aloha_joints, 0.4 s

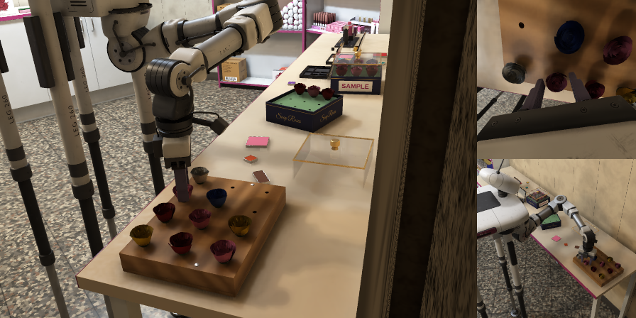R joints -15 103 94 114 79 81 50, 574 -301 69, 0 0 -100, 54 -84 0, 48. Torso joints 639. Base. Camera 1050 -928 510, -43 78 -44, 89 46 -6
[-0.265, 1.804, 1.634, 1.993, 1.380, 1.419, 0.870, 0.44, 0.639, 0.000, 0.000, 0.000]

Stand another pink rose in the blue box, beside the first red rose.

[-0.264, 1.802, 1.637, 1.993, 1.383, 1.416, 0.869, 0.41, 0.639, 0.000, 0.000, 0.000]
